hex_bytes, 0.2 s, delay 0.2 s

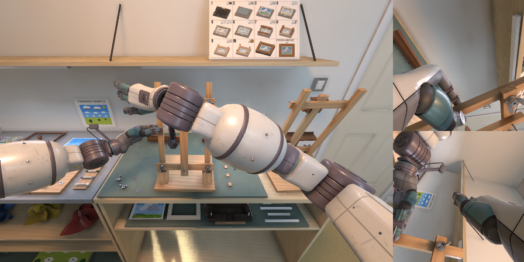R -149 175 533, 1 26 96, -97 -25 8, 31, tips 78 123 95, 34 166 131, 6 183 132. L -159 324 579, 98 -20 6, 0 -27 -96, 1, tips 22 -44 153, 24 -74 154, 9 -56 78. Base. Head 0 30. Camera 1444, 0 50 87, 100 0 0

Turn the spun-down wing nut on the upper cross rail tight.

800800800800800800FFF6C96D27828037E37F48117B46E8800800800800800800FFF800800800800800800800800800800800800800800
